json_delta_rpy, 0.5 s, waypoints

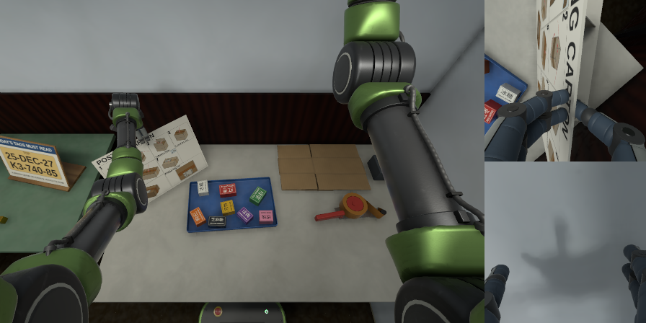R 886 -243 911, 96 -17 -24, 19 -22 96, 126, tips 0 -75 146, 12 74 147, -12 74 147. L 737 415 272, -4 -4 -100, 80 60 -5, 0, tips 0 12 145, 12 -4 145, -12 -3 144. Base. Head 0 55. Camera 109 1 1011, 57 0 -82, 0 -100 0

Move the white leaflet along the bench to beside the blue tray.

{"right": {"position": {"x": -0.4, "y": -0.4, "z": 0.4}, "rotation": {"roll": 0.1, "pitch": 0.0, "yaw": 0.0}, "index": {"index_x": 0.0, "index_y": -0.1, "index_z": 0.0}, "middle": {"middle_x": 0.0, "middle_y": -0.1, "middle_z": 0.0}}, "left": {"position": {"x": 19.5, "y": 13.1, "z": -14.5}, "rotation": {"roll": 2.0, "pitch": -2.5, "yaw": 0.0}, "thumb": {"thumb_x": 0.0, "thumb_y": -14.9, "thumb_z": -6.5}, "index": {"index_x": 0.0, "index_y": 6.0, "index_z": -1.9}, "middle": {"middle_x": 0.0, "middle_y": 6.7, "middle_z": -2.8}}, "head": {"pan": 0.1, "tilt": 0.0}}
